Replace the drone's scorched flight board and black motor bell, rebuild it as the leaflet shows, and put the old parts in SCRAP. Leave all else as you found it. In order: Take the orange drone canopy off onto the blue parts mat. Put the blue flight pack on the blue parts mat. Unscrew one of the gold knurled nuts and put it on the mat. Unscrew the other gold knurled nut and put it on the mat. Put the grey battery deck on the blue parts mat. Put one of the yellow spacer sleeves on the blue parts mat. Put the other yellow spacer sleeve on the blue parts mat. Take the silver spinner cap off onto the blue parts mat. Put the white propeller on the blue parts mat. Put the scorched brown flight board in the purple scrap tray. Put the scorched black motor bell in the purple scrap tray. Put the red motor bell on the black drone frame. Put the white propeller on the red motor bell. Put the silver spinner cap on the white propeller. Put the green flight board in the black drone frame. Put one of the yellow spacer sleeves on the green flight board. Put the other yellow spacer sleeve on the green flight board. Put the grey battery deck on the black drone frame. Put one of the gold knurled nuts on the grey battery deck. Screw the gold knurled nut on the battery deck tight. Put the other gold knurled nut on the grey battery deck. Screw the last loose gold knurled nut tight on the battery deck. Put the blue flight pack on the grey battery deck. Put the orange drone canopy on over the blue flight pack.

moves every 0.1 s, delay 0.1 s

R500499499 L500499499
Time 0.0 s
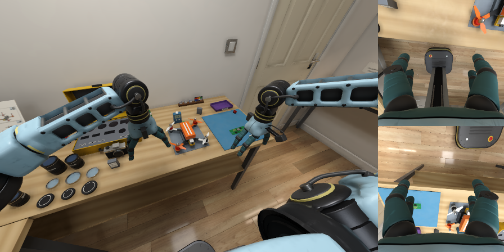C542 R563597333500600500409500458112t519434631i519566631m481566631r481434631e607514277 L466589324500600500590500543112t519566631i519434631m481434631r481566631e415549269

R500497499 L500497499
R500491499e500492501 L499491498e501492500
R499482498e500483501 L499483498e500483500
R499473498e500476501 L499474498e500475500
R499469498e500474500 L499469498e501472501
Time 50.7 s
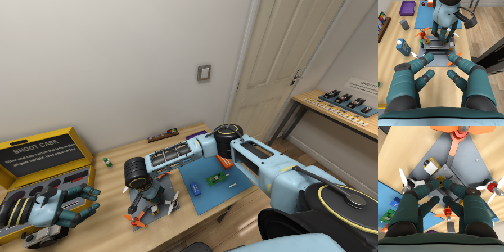C541 R465641303501600508402500522003t519491630i519510631m481511631r481490631e536577322 L423616287572561532541501409025t519521631i519479631m481479631r481521631e381562196

R492505499502427500500t499493503
R493506497501427500500i500501500
R494506496502427500500t499493503i500501500e496488502
R495506494501427500500
R497506493501427501500t499492503
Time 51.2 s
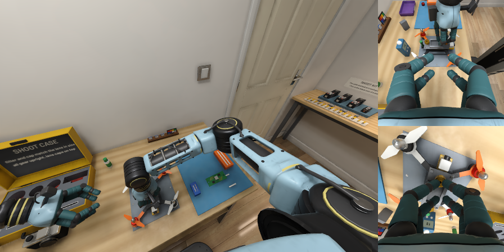C541 R460641301494600505435500424003t519491631i519510631m481511631r481490631e534571323 L423616287572562532541501409025t519521631i519479631m481479631r481521631e381562196

R499506491501427501500
R502506490500427501500
R504506490500427501500
R506506491499427501500e498493501
R507506492499427501500t499492504
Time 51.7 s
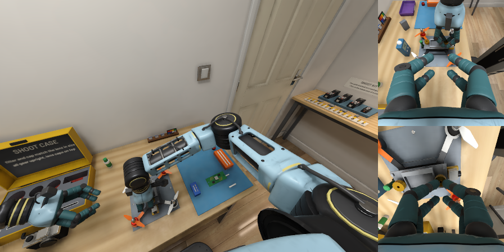C541 R460641297493600498538500407004t518490631i519510631m481511631r481490631e533568323 L423616287572562532541500409025t519521631i519479631m481479631r481521631e381562195

R509506493499427501500t499491504
R511506495499427501500
R512506497499427500500
R510503499498440499500
R507499499498463499500e497494500
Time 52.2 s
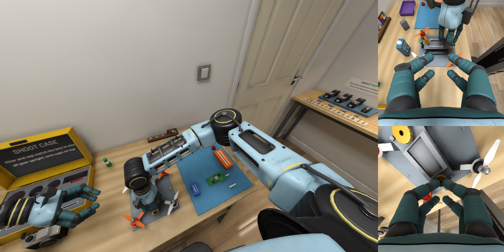C541 R463641294499600493600500491004t518491631i519511631m481511631r481490631e532564324 L423616287572562532541500409025t519521631i519479631m481479631r481521631e381562195

R504497499t500490503e500494501
R502497499499495500500
Rt501502498
Rt500507497
Rt500507497
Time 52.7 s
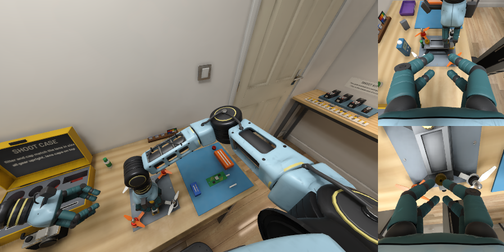C541 R465640294502600492597500523013t518482634i519511631m481511631r481490631e533562324 L423615286572561532541500409025t519521631i519479631m481479631r481521631e381561194

Rt500505499
R499500500500513500500
R495500499500536500500
R493500500500557501500
R492500501500568501500
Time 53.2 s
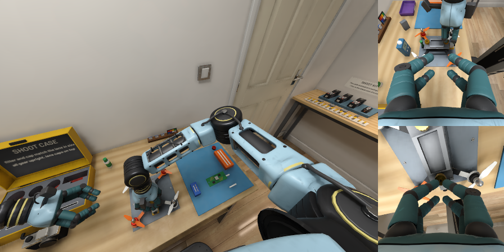C541 R464640294501600492600500507005t518490631i519511631m481511631r481490631e533563324 L423615286572561532541500409025t519521631i519479631m481479631r481521631e381561195

R492500504500571501500e502504500
R493499506500571500500
R494499508499571500500
R496500508500571500500
R498500509500572501500
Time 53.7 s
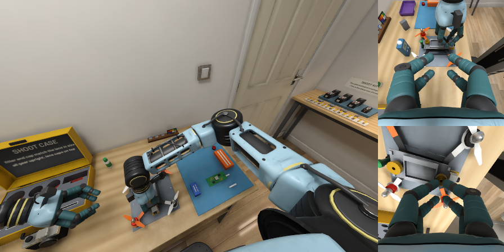C541 R460640296493600496556500417005t518490631i519511631m481511631r481490631e534565324 L423615286572562532541500409025t519521631i519479631m481479631r481521631e381561195

R501500510500572501500e501505499
R503499510500572501500
R505500509500572500500
R507500508500572500500
R509500507500571500500
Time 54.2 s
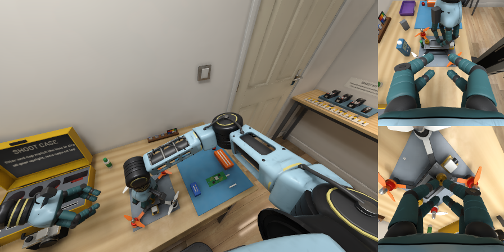C541 R460640300493600505452500412005t518490631i519511631m481511631r481490631e534568323 L423616286572562532541500409025t519521631i519479631m481479631r481521631e381561195

R511500505500571501500e501509498
R511500503500571501500e502509498
R511499500500572501500e503510498
R511499498500572500500e501514496
R511500496500572500500e502514496
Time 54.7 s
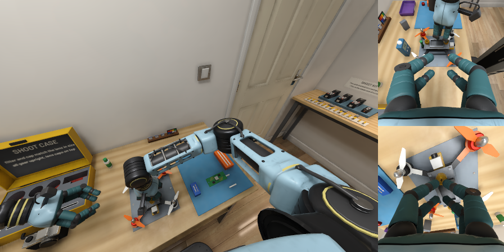C541 R464640303500600509400500502005t518490631i519511631m481511631r481490631e536573322 L423616286572562532541500409025t519521631i519479631m481479631r481521631e381561195

R510500494500572500500
R509500492500572500500
R508500491500571500500
R505500490500571500500e503516494
R503500489500571500500e502516493
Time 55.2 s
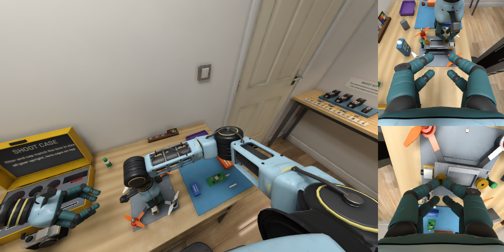C541 R468640300508600504456500590005t518490631i519511631m481511631r481490631e537580320 L423616286572562532541500409025t519521631i519479631m481479631r481521631e381561195

R500499489500572500500e502516492
R498499489500572500500e503518491
R496500491500569500500e502517491
R496500492500564500500
R495501494500557500500e502525484
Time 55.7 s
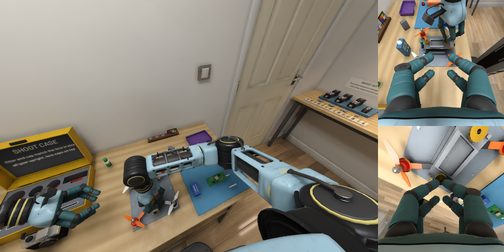C541 R468640296507600495559500581005t518490631i519511631m481511631r481490631e538587317 L423616286572562532541500409025t519521631i519479631m481479631r481521631e381561195

R497505496501539500500e502525483
R500509498501516500500
R504508501501482500500
R507506504500453500500t500499500
R509506507500435499500
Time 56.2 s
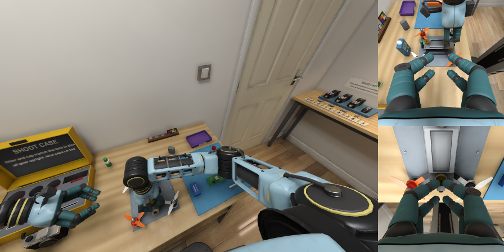C541 R466641294504600493589500546004t519490631i519511631m481511631r481490631e539595312 L423615287572561532541501409025t519521631i519479631m481479631r481521631e381561195

R508506509500429499500
R506505510500427499500e497480512
R504505511500427499500t500498501e497479512
R501505511500427498500i500500501e496479511
R499505511500427498500e495481509
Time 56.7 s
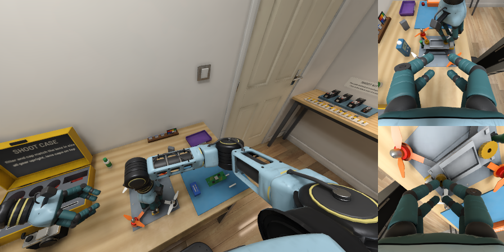C541 R468641298507600500507499600004t519490630i519511630m481511631r481490631e538587317 L423616287572562532541500409025t519521631i519479631m481479631r481521631e381562195

R497505510500427498500e495482507
R495505509501427498500t500498502e495483506
R493505507501427499500e495484505
R492505505501427499500i500501502e495485505
R492506503501427499500e495486504
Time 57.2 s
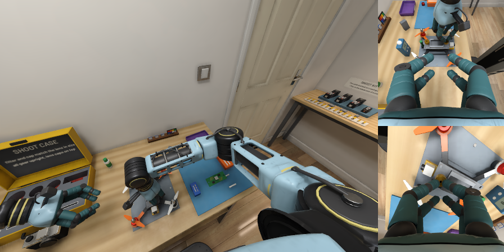C541 R466641302504600507415499553003t519490631i519510631m481511631r481490631e536579321 L423616287572562532541500409025t519521631i519479631m481479631r481521631e381562195

R492506501502427499500t499497502e496486504
R492506499502427499500
R492506497502427500500i500502501
R493506495501427500500t499497502
R495506493501427500500i500503501
